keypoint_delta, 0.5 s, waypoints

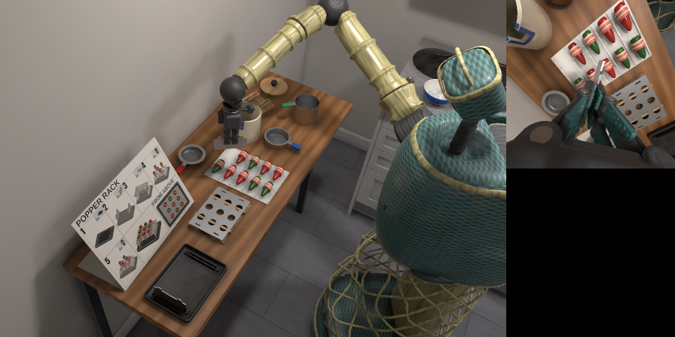R 0 1274 1299, 0 100 1, 15 1 -99, 2. Base. Camera 1464, 5 74 67, 100 -6 0

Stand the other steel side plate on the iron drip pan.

R461504306507500493495500503 B500500500
